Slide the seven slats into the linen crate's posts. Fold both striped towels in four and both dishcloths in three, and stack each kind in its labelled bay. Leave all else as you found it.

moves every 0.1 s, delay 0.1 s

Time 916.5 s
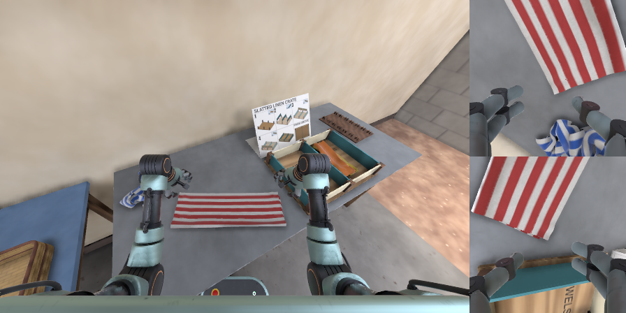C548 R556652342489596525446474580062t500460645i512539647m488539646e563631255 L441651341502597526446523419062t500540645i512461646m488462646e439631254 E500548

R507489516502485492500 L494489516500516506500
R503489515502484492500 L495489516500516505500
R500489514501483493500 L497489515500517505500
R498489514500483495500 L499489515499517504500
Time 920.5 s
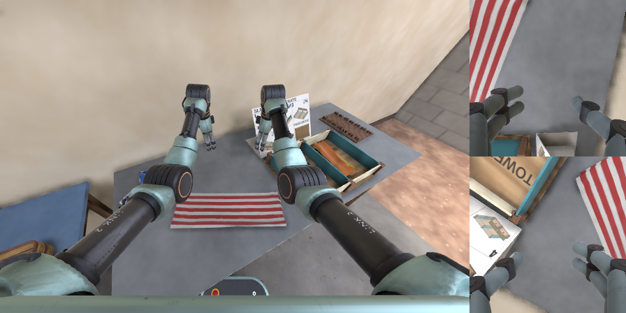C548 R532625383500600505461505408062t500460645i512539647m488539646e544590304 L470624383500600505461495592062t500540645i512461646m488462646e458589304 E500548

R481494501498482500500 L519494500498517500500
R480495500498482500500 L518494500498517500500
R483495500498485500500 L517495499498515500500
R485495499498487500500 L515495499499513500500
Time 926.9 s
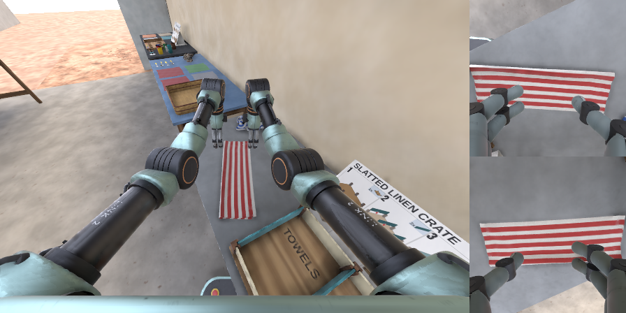C548 R520622384500600500499500400062t500460645i512539647m488539646e538578308 L482622384500600500499500600062t500540645i512461646m488462646e463576308 E500548

R500523499e501520500 L500523499e499520500
R501522499e501520501 L500522499e499520500
R500520499e500520501 L500520499e500520501
R500520499e500520500 L500520499e500520500
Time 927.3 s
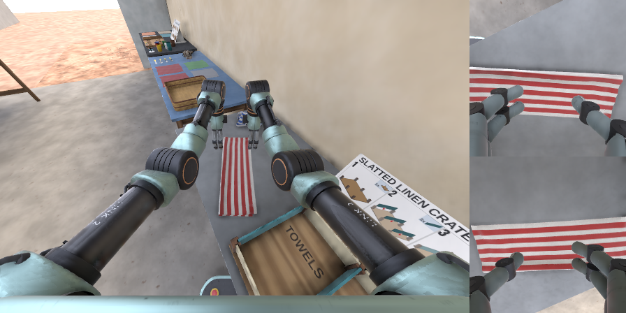C548 R520624384500600500499500400062t500460645i512539647m488539646e538577308 L482623384500600500499500600062t500540645i512461646m488462646e463576308 E500548

R500520499e500520500 L499520499e500520500
R500519499e500520501 L500519499e500520500
R500520499e500521501 L500520498e500521500
R500521499e500521500 L500521498e500521500
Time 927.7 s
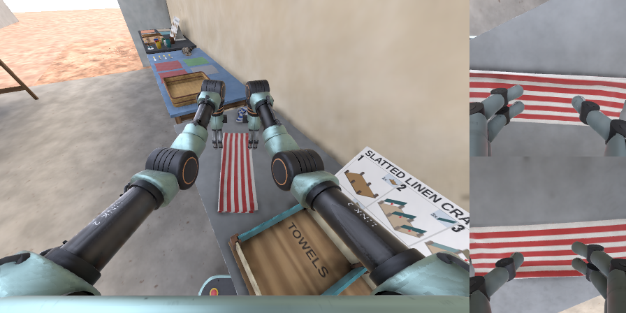C548 R520623384500600500499500400062t500460645i512539647m488539646e538577308 L482623384500600500499500600062t500540645i512461646m488462646e463576308 E500548

R500521498e500521500 L500521498e500520500
R500520498e500520500 L500520499e500519501
R500519499e500519501 L500519499e500519501
R500520499e500520501 L500520499e500520501
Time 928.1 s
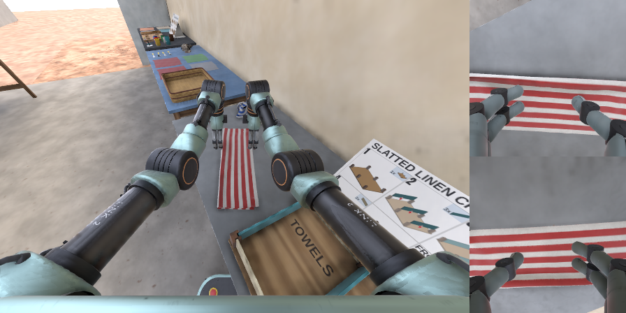C548 R520623384500600500499500400062t500460645i512539647m488539646e538577308 L482623384500600500499500600062t500540645i512461646m488462646e463576308 E500548

R500517499e500519501 L500517499e500519501
R500512499e500516501 L500512499e500516501
R500505499 L500505499
hold
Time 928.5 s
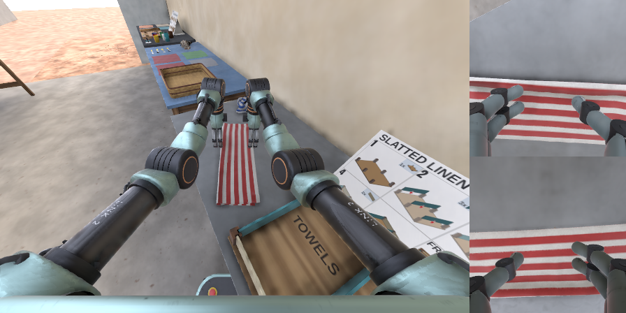C548 R520622384500600500499500400062t500460645i512539647m488539646e538577308 L482622384500600500499500600062t500540645i512461646m488462646e463576308 E500548

hold
hold
hold
R498503497 L501503497
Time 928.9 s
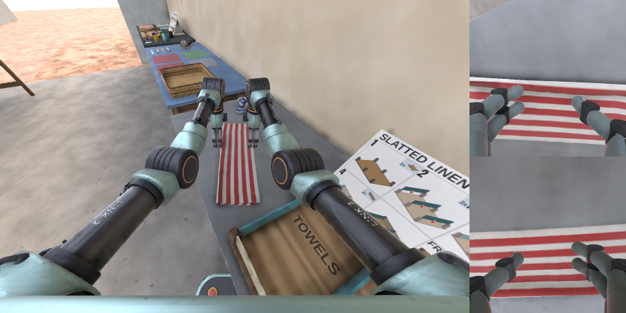C548 R520622384500600500499500400062t500460645i512539647m488539646e538577308 L482621384500600500499500600062t500540645i512461646m488462646e463576308 E500548

R496506495 L504506495
R493511493 L507511492
R491514492499500500500 L508515492
R491517493 L507518493499500500500
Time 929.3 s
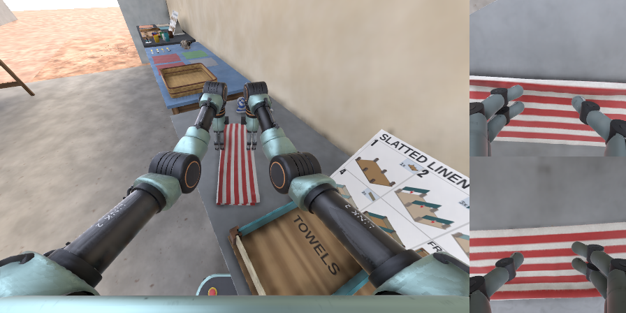C548 R517625382500600500499500400062t500460645i512539647m488539646e537580307 L484625382500600500499500600062t500540645i512461646m488462646e464579307 E500548

R494517495 L505518495
R497519496 L503519496
R499519497500499500500 L501519497
R499519498 L501519498
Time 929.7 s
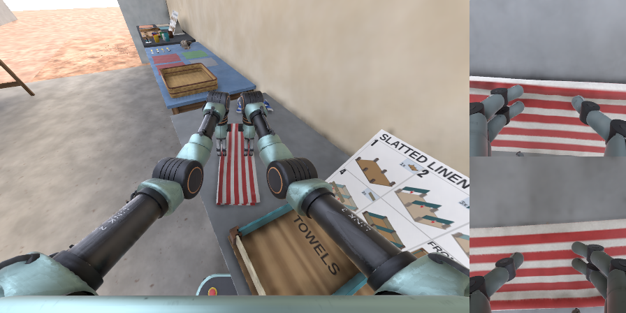C548 R515633381500600499499499400062t500460645i512539647m488539646e535583305 L486633381500600499499501600062t500540645i512461646m488462646e466583305 E500548

R500518499 L500519499
R500515500 L500515500
R500510499 L500510499
R500504499
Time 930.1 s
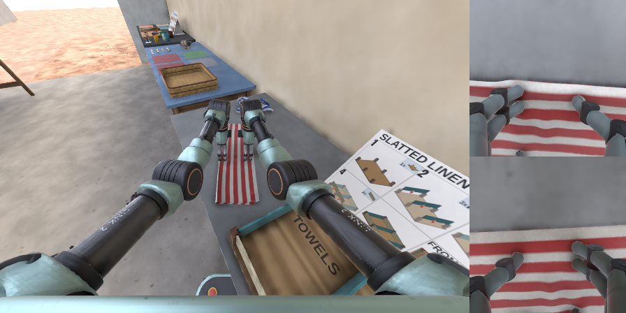C548 R515640381500600499500499400062t500460645i512539647m488539646e536584305 L486640380500600499499501600062t500540645i512461646m488462646e465584304 E500548

L499501499
hold
Lm500499500
Ri500501500 Li500500501m500499501
hold
Rt500504500i500496500m500496500 Lt500496500i500504500m500504500
Rt500512500i500488500m500488500 Lt500488500i500512500m500512500
R501502499 L499502499t500488500i500512500m500512500
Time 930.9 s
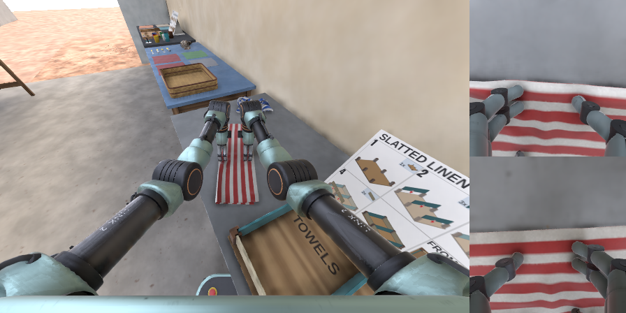C548 R515641381500600499500499400061t500460645i512539646m488539646e536584305 L486641381500600499499501600061t500540645i512461647m488462647e465584305 E500548

Rt500512500i500488500m500488500 Lt500488500i500512500m500512500
Rt500512500i500488500m500488500 Lt500488500i500512500m500512500
Rt500506499i500496499m500496499 Lt500494499i500504499m500505499
Rt500517494i500487496m500487496 Lt500483494i500513496m500513496
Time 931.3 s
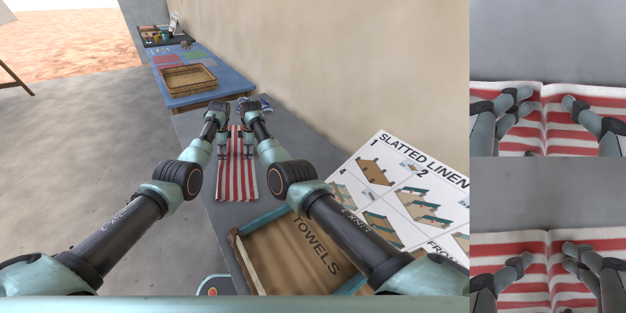C548 R515641381500600499500499400034t500474645i512525646m488525646e536584305 L486641381501600499499501600033t500525645i512475647m488476647e465584305 E500548

Rt500527488i500479492m500479492 L500502499499500501500t500473488i500521492m500521492
R500502498499500500500t500527487i500478492m500478492 L500501499t500473487i500522492m500522492
R500500499t500517492i500485495m500485495 L500500499500500500500t500484493i500515495
Rt500509497i500490498m500490498 Lt500491497i500511498m500510497
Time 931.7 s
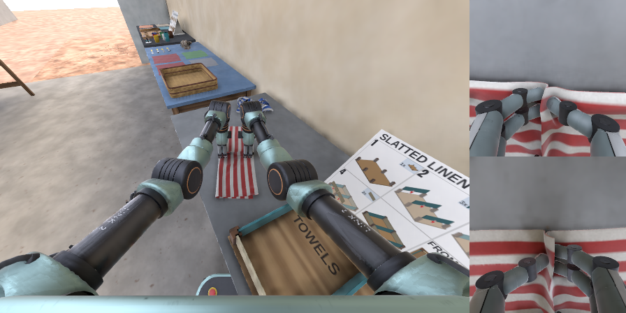C548 R515641381500600498500498400000t500493639i512511642m488510642e536584305 L486641381500600498499502600002t500507639i512488643m488489643e465583305 E500548

Rt500504500i500495500m500495500 Lt500496500i500506499m500506499
Rt500501501i500498500m500498500 L500500499499500500500t500499501i500503500m500503500
R500500499499500500500t500500502i500499501m500499501 Lt500501501i500501500m500502500
Rt500498502i500500501m500500501 Lt500502502i500500501m500500501
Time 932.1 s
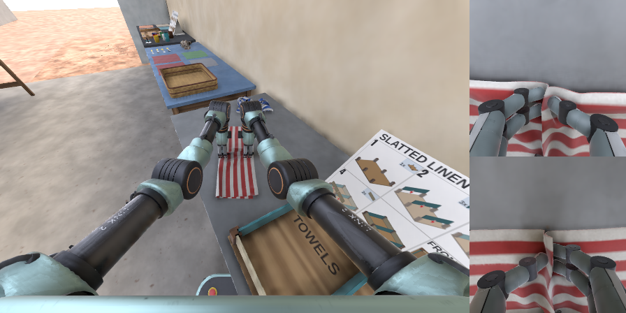C548 R515641381500600498500498400001t500492641i512510644m488510644e536584305 L486641381500600498499502600003t500508641i512488644m488489644e465583305 E500548

Rt500497502i500501501m500501501 Lt500503502i500499501m500499501
Rt500497502i500501501 Lt500503502
R500501499499500500500i500502501m500501501 L500501499i500499501m500498501
Rt500497501m500502501 L500501499499500500500t500503501
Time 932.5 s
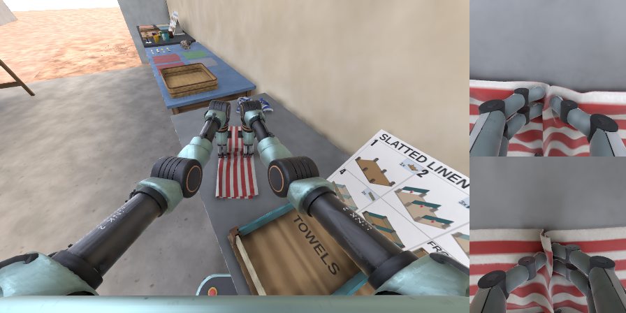C548 R515641381500600498500498400004t500490643i512510645m488511645e536582306 L486641381500600497499503600005t500511643i512488645m488489645e465582305 E500548

Rt500497501i500502501 Li500498501
Lm500498501
Ri500502501 Lt500503502
Rt500497502m500502501
hold
Rt500505499i500496499m500496499 Lt500495498i500504499m500504499
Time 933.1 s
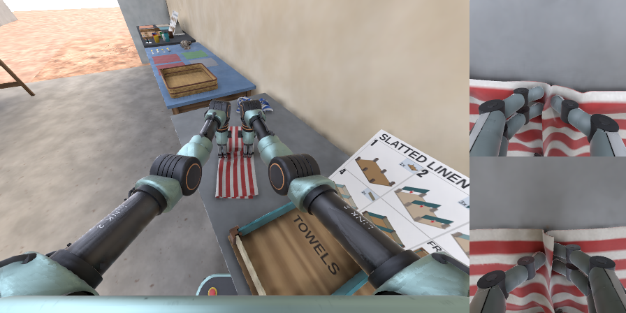C548 R515641381500600497500497400006t500489644i512511645m488512645e536581307 L486641381500600497499503600008t500512644i512487646m488488646e465581306 E500548

Rt500514493i500488495m500488495 Lt500485493i500512495m500512495
Rt500523486i500481491m500480491 Lt500476487i500520491m500520491
Rt500523486i500481491m500480491 Lt500477487i500520491m500519491
hold
Rm500482491 Lt500478486m500519491
Lt500477486
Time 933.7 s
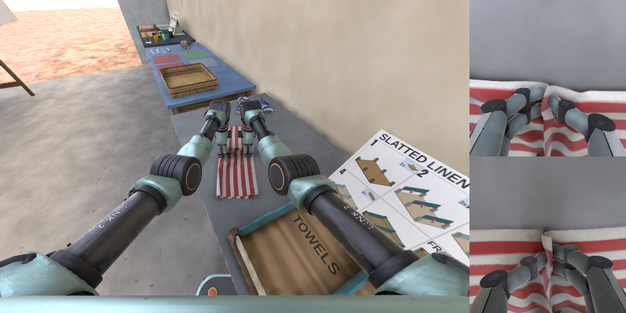C548 R515641381500600497500497400000t500492643i512508644m488508644e536581306 L486641381500600496499504600001t500508643i512490645m488491645e465581306 E500548

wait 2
R500498499 L500498499
R500494499 L500495499
R500489499 L500490499
R500485498 L499485499m500520491
R500483498 L499482499
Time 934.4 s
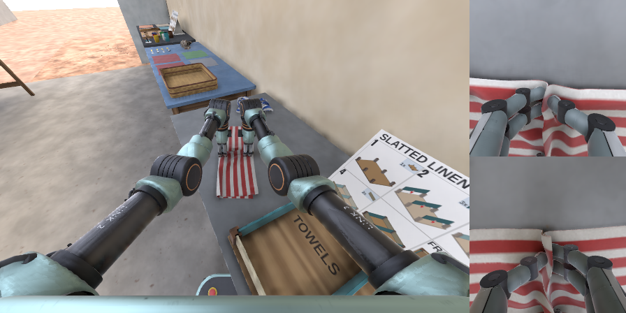C548 R515639381500600496500496400000t500492643i512508644m488508644e536581306 L486639380500600496499504600000t500508643i512490645m488491645e465581306 E500548

R500483499 L500483499
R501486499 L500486499i500520490
R500490499 L500490499
R500495498
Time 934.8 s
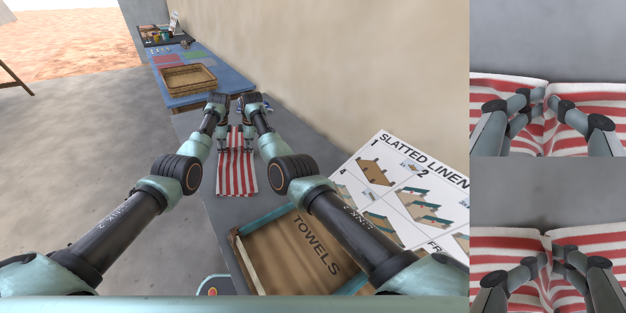C548 R515633381500600497500497400000t500492643i512508644m488508644e536581306 L486633380500600497499503600000t500508643i512490645m488491645e465580306 E500548

hold
hold
L500499499
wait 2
L500499498
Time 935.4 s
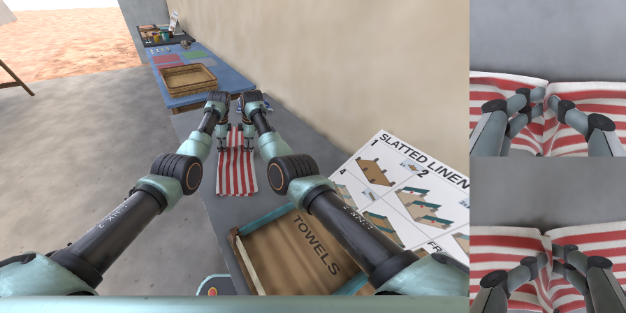C548 R515632381500600496500496400000t500492643i512508644m488508644e536581306 L486632380500600497499503600000t500508643i512490645m488491645e465580306 E500548

hold
hold
hold
R500498499 L500498499
R500495498e500496500 L500495499e500497500
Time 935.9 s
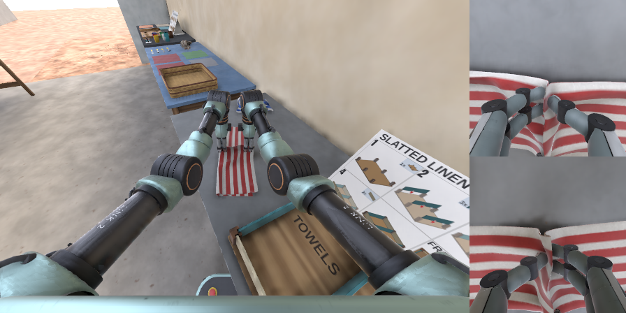C548 R515631381500600497500497400000t500492643i512508644m488508644e536581306 L486632380500600496499504600000t500508643i512490645m488491645e466580306 E500548

R500491498e500492500 L500491499e500492500
R500487499e500487500 L500488498e500488500
R500484499e500483500 L500484498e500483500
R501480499e500480500 L500480499e500480500
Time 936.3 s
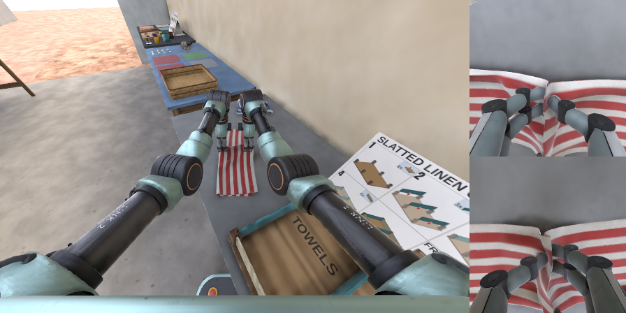C548 R515631381500600497500497400000t500492643i512508644m488508644e536581306 L486631380500600497499503600000t500508643i512490645m488491645e466581306 E500548

R501477498e500479500 L499476499e500479501
R500473498e500477501 L499473499e500478501
R500476498e500478501 L500476499e500478501
R500478499e500478501 L500478499e500479501
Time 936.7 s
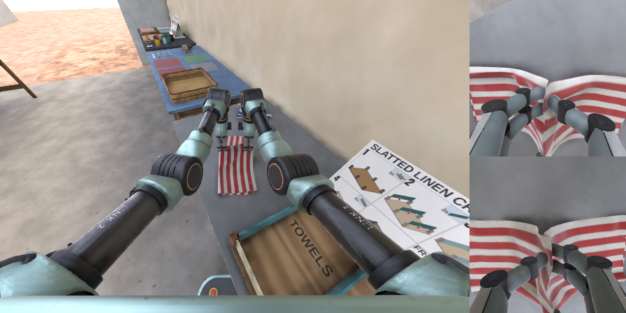C548 R515629380500600496500496400000t500492643i512508644m488508644e536582306 L486629380500600497499503600000t500508643i512490645m488491645e466581306 E500548

R500482499e500480500 L500482498e500481500
R500480499e500479500 L500481499e500480500
R500479499e500479500 L500480499e500479500
R500479499e500479500 L500478499e500479500
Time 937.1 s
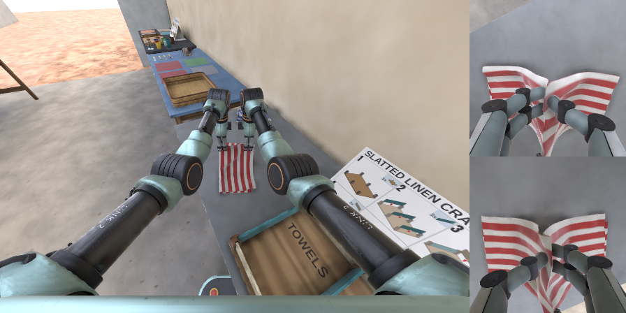C548 R515629380500600496500496400000t500492643i512508644m488508644e536581306 L486630380500600497499503600000t500508643i512490645m488491645e466581306 E500548

R500480499e500480500 L500480498e500480500
R501481498e500480500 L500481499e500480500
R501480498e500479500 L499480499e499479500
R500479499e500478500 L499478499e499478500
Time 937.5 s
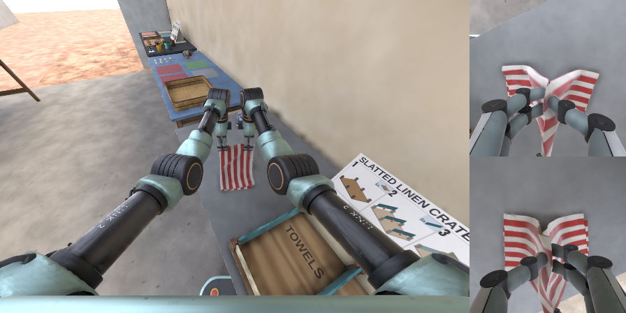C548 R515629380500600496500496400000t500492643i512508644m488508644e536581306 L487630380500600497499503600000t500508643i512490645m488491645e466581306 E500548

R500480499e500479501 L500480498e500480500
R500480499e500479500 L500480498e500480500
R500480498e500479500 L500481499e500480500
R500479499e500479500 L500480499e499479500
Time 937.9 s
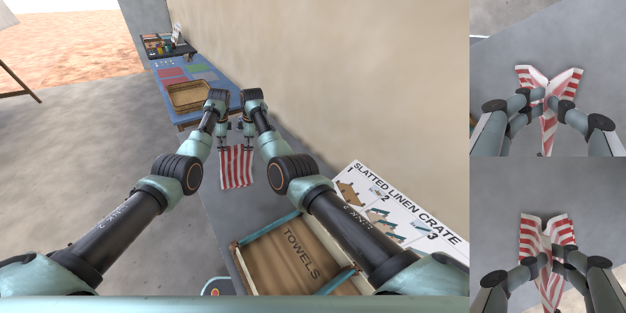C548 R515630380500600497500497400000t500492643i512508644m488508644e536581306 L486630380500600497499503600000t500508643i512490645m488491645e466581306 E500548

R500480499e500480500 L500480499e499480500
R500482499e500481500 L500481499e500481500
R501481498e500481500 L500481498e500481500
R501478498e500479500 L500478498e500479500
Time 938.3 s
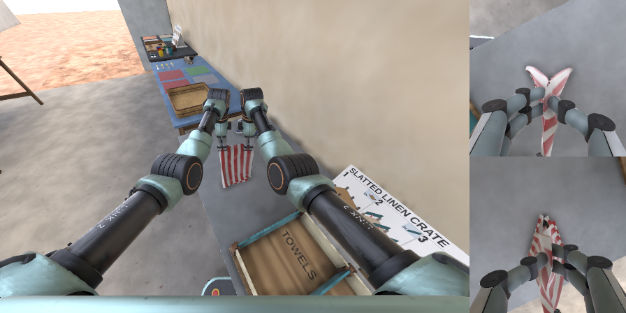C548 R515629381500600497500497400000t500492643i512508644m488508644e536581306 L486630380500600497499503600000t500508643i512490645m488491645e466581306 E500548

R500478498e500478500 L500478498e499478500
R500479499e500478501 L499479499e499478501
R500480499e500479501 L499480499e499479501
R500481499e500480500 L500481499e500481500
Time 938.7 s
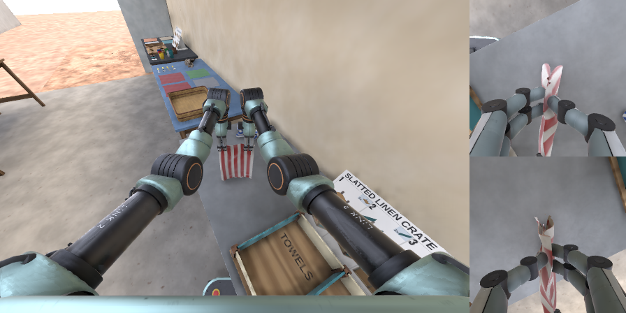C548 R515629381500600497500497400000t500492643i512508644m488508644e536581306 L486629380500600497499503600000t500508643i512490645m488491645e466581306 E500548

R500480498e500480500 L500480498e500480500
R500480498e500479500 L500480498e500479500
R500479498e500478500 L500479498e499478500
R500478499e500477501 L500478499e499478501
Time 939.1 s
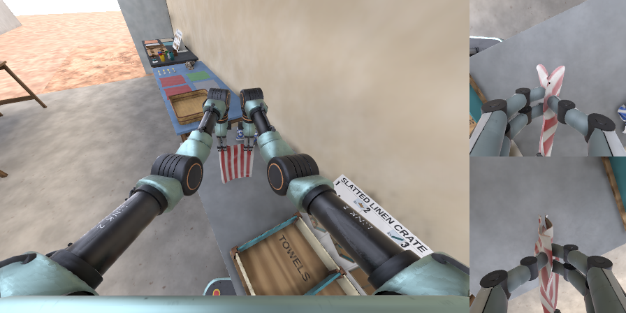C548 R515630380500600497500497400000t500492643i512508644m488508644e536581306 L486630380500600497499503600000t500508643i512490645m488491645e466580306 E500548

R500480499e500479501 L500480499e499480501
R501482499e500481500 L499482499e499481500
R501481498e500480500 L499481498e499481500
R500480498e500478500 L500480498e500479500
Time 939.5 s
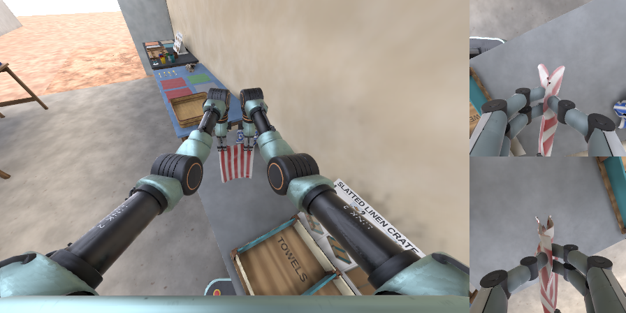C548 R515630380500600497500497400000t500492643i512508644m488508644e536581306 L486630380500600496499504600000t500508643i512490645m488491645e466581306 E500548

R500483498e500479500 L500484498e500479500
R500488498e501483500 L500488498e499483500
R501492499e501489500 L500491499e499489500
Re500495501 Le499495501
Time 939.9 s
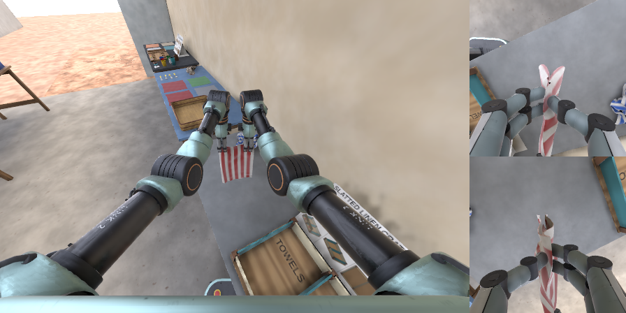C548 R515631380500600497500497400000t500492643i512508644m488508644e536581306 L486632380500600497499503600000t500508643i512490645m488491645e466581306 E500548

R500498499
hold
hold
hold
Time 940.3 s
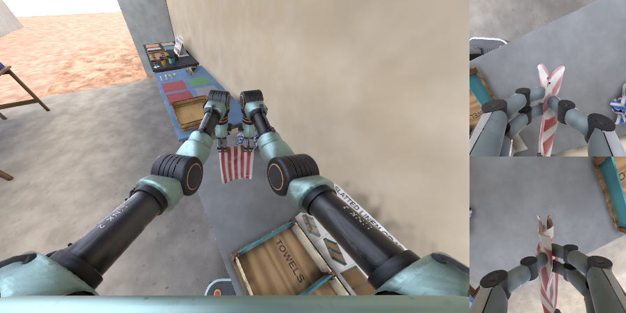C548 R515631380500600497500497400000t500492643i512508644m488508644e536581306 L486631380500600496499504600000t500508643i512490645m488491645e466580305 E500548

hold
hold
hold
hold
